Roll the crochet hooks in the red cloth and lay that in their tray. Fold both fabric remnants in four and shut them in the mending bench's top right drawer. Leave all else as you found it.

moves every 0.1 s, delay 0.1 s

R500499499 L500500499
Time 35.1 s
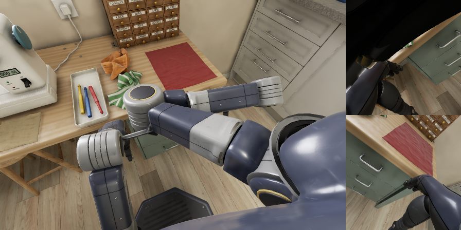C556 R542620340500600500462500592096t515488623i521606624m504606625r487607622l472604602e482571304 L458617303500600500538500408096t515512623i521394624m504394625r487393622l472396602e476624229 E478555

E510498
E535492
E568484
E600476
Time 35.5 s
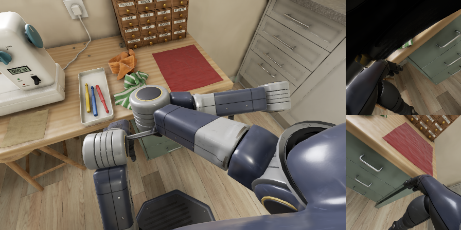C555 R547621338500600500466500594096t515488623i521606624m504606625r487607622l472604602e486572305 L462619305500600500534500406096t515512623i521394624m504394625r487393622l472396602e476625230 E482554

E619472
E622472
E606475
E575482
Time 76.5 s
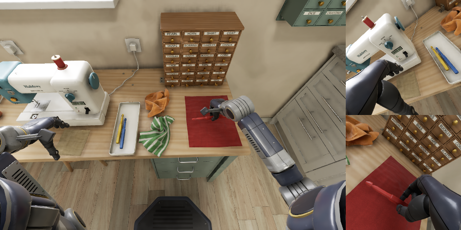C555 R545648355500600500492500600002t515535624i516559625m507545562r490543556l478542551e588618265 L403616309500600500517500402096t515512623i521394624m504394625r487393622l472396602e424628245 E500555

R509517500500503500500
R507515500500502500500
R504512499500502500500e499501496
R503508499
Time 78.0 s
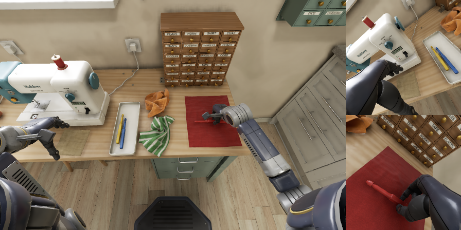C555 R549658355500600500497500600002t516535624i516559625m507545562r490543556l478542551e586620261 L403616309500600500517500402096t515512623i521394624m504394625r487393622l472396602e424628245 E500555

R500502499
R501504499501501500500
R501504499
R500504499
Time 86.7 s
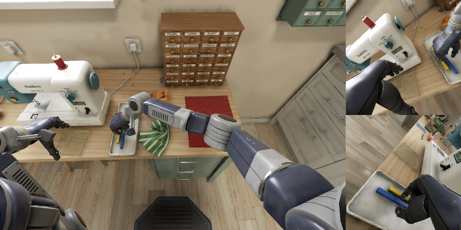C555 R440658338500600500400500499010t515529625i516564626m506543574r490541566l479539559e535598306 L403617309500600500517500402096t515512623i521394624m504394625r487393622l472396602e425628245 E500555

R501504499
R501504499
R501505499
R501499499500500500500i499501500
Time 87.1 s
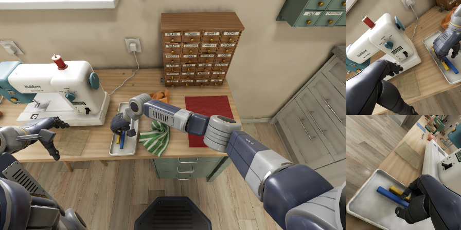C555 R440660338500600500400500499009t515529625i516563626m506543574r490541566l479539559e534599306 L403617309500600500517500402096t515512623i521394624m504394625r487393622l472396602e425628245 E500555

R502499499i499502500
hold
hold
hold
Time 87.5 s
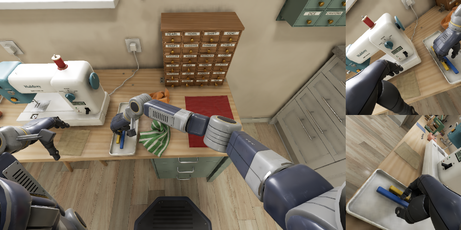C555 R440660338500600500400500499010t515529625i515564625m506543574r490541566l479539559e534599306 L403617309500600500517500402096t515512623i521394624m504394625r487393622l472396602e425628245 E500555

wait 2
R503500499
R504500499
R505500499
R505500499
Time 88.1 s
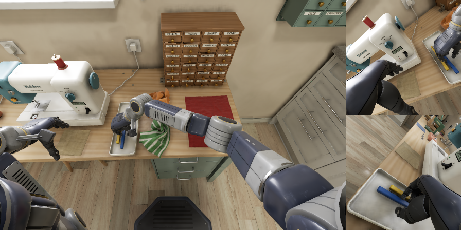C555 R440660338500600500400500499010t515529625i515564625m506543574r490541566l479539559e535599306 L403617309500600500517500402096t515512623i521394624m504394625r487393622l472396602e425628245 E500555

R504501499
R503501499
R503502499
hold
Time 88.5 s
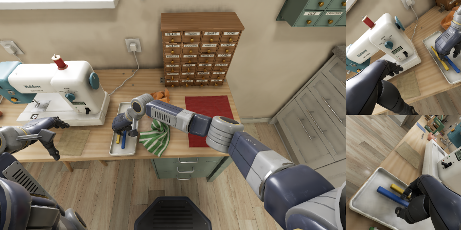C555 R442660338499600500400499499010t515529625i515565625m506543574r490541566l479539559e536600306 L403617309500600500517500402096t515512623i521394624m504394625r487393622l472396602e425628245 E500555

R502503499i500499500
R503504499
R501499499500500500500
hold
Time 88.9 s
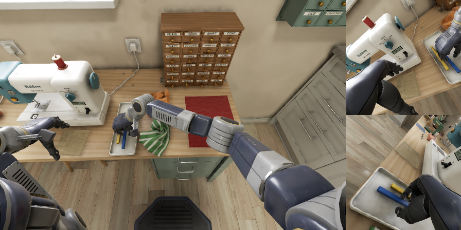C555 R442660338499600500400499499010t515529625i515565625m506543574r490541566l479539559e537600306 L403617309500600500517500402096t515512623i521394624m504394625r487393622l472396602e425628245 E500555

hold
hold
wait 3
R501499499500500499500
R500498499
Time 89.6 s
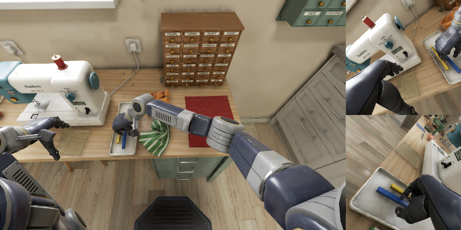C555 R442660338499600500400499499010t515529625i515564625m506543574r490541566l479539559e537600306 L403617309500600500517500402096t515512623i521394624m504394625r487393622l472396602e425628245 E500555

R498499499
R497500499
R498500499
R500501500
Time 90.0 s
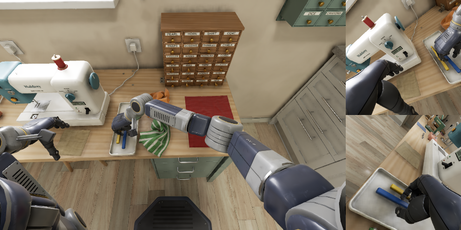C555 R441660338500600500400500499010t515529625i515564625m506543574r490541566l479539559e535599306 L403617309500600500517500402096t515512623i521394624m504394625r487393622l472396602e425628245 E500555

R501502500
R501503499
R501504498
R501504498
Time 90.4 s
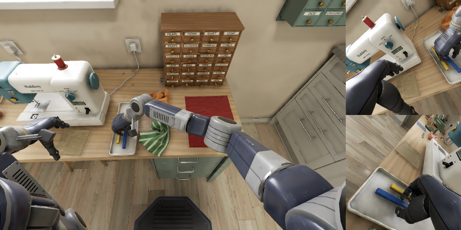C555 R441661338500600500400500499010t515529625i515564625m506543574r490541566l479539559e535599305 L403617309500600500517500402096t515512623i521394624m504394625r487393622l472396602e425628245 E500555

R501504499
R501505499
R501504499
R501499499
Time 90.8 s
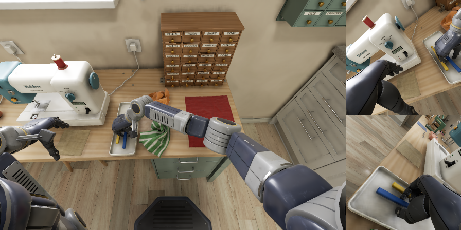C555 R441663338500600500400500499010t515529625i515563625m506543574r490541566l479539559e534600305 L403617309500600500517500402096t515512623i521394624m504394625r487393622l472396602e425628245 E500555

Rt500501500
hold
hold
hold
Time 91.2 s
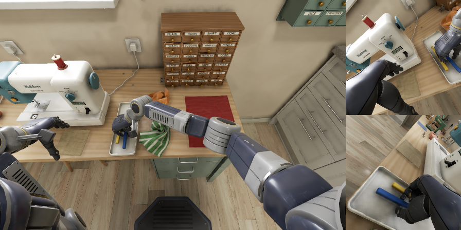C555 R441662338500600500400500499009t515530625i515564625m506543574r490541566l479539559e534600305 L403617309500600500517500402096t515512623i521394624m504394625r487393622l472396602e425628245 E500555

hold
Rt500506500i501495500
R501498499
Rt500506500i501495500
R501499499t500502499i500499499
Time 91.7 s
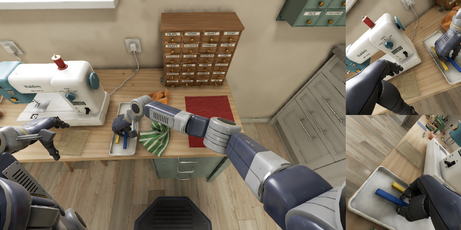C555 R441662338500600500400500499003t515534625i516560626m506543574r490541566l479539559e534600305 L403617309500600500517500402096t515512623i521394624m504394625r487393622l472396602e425628245 E500555

Rt501507498i501493498m500500499
Rt501512496i501488496m500500497r500500497l500500498
Rt501515495i502485495l501500497
Rm500500497r500500497
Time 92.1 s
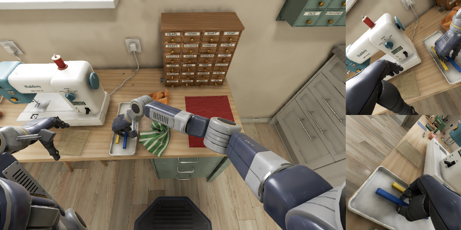C555 R441662338500600500400500499002t515535625i516559625m506544572r490541564l479539558e534600305 L403617309500600500517500402096t515512623i521394624m504394625r487393622l472396602e425628245 E500555

Rm500500497r500500497l501501497
Rm500500497
Rm500500497r500500497l500500498
Rm500500497r500501497l500500498
hold
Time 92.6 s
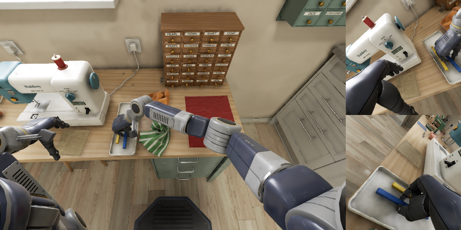C555 R441662338500600500400500499001t515535624i516559625m506544569r490541560l479540555e534600305 L403617309500600500517500402096t515512623i521394624m504394625r487393622l472396602e425628245 E500555

R500498499m500500497r500501497l500501498
R500497499
R501495499m500500497r500501498l500501498
R501493499
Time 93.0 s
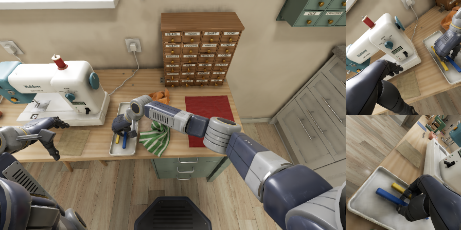C555 R440662338500600500400500499001t515535624i516559625m506544565r490542557l478540552e534600305 L403617309500600500517500402096t515512623i521394624m504394625r487393622l472396602e425628245 E500555

R501490499
R501487499m500501499r499501499l500501500
R501485499
R503483500
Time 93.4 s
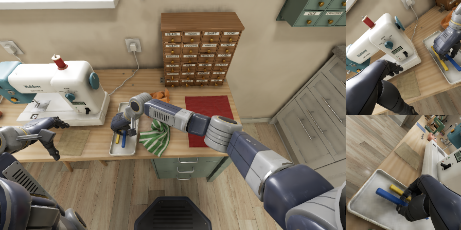C555 R440658338500600500400500499001t515535624i516559625m506544563r490543556l478541551e535599306 L403617309500600500517500402096t515512623i521394624m504394625r487393622l472396602e425628245 E500555

R506480501
R508477501
R510476502
R510477502
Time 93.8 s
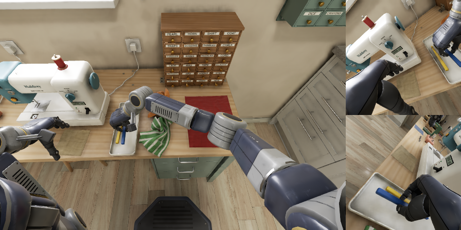C555 R442650338500600500400500499002t515535624i516559625m506545563r489543556l478542551e538597308 L403617309500600500517500402096t515512623i521394624m504394625r487393622l472396602e425628245 E500555

R508482502
R506487501e505493505
R504493500
hold
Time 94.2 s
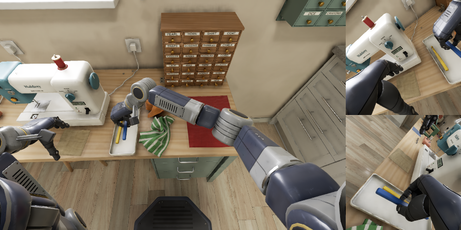C555 R445642339500600500400500499002t515535624i516559625m506545563r489543556l478542551e542595310 L403617309500600500517500402096t515512623i521394624m504394625r487393622l472396602e425628245 E500555

hold
R508497499500502500500
R517495500500505500500
R528494501500508500500
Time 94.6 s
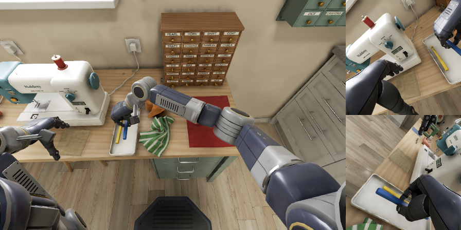C555 R447641339500600500400500500002t515535624i516559625m506545563r489543556l478542551e543595310 L403617309500600500517500402096t515512623i521394624m504394625r487393622l472396602e425628245 E500555

R536492501500510500500
R543491502500512500500
R547491502499514500500e541510488
R548492502499515500500e539510485
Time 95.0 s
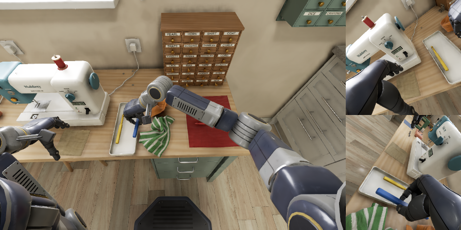C555 R461638340500600500401500515002t515535624i516559625m506545563r489543556l478542551e557600307 L403617309500600500517500402096t515512623i521394624m504394625r487393622l472396602e425628245 E500555

R546493502500515500500e535510483
R544494502500515499500
R543495502500515499500
R540496502499514500500
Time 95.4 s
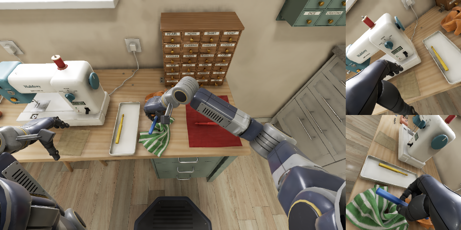C555 R481635342500600500407500537002t515535624i516559625m506545563r489543556l478542551e573604299 L403616309500600500518500402096t515512623i521394624m504394625r487393622l472396602e424628245 E500555

R538497502499514500500
R536498502500515499500
R534500502500515499500
R532502502500515500500e513507479
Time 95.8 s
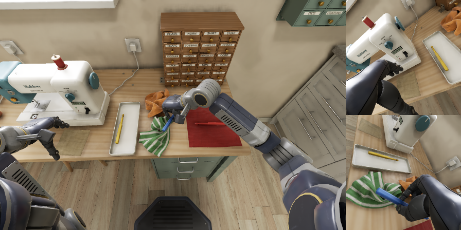C555 R498634343499600500418500557002t515535624i516559625m506545563r489543556l478542551e581609290 L403616309500600500517500402096t515512623i521394624m504394625r487393622l472396602e424628245 E500555

R532503501500516500500
R532504502500516499500
R531505502500515499500
R531506501500515500500
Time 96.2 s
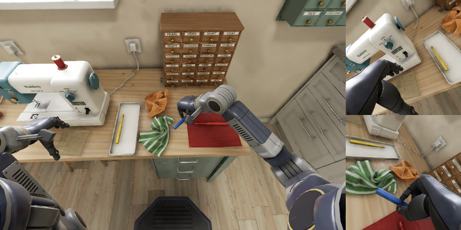C555 R512635344499600500434500575002t515535624i516559625m506545563r489543556l478542551e586613279 L403617309500600500517500402096t515512623i521394624m504394625r487393622l472396602e425628245 E500555

R530507501500516500500
R527508502500516499500
R525509502500515499500e499507483
R524510501500515500500e498507483
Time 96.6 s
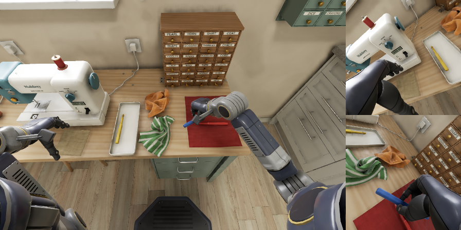C555 R525639346499600500454500589002t515535624i516559625m506545563r489543556l478542551e586618269 L403617309500600500517500402096t515512623i521394624m504394625r487393622l472396602e425628245 E500555

R522510501500516500500
R519511501500516500500
R517512501500515499500
R514512501500513499500
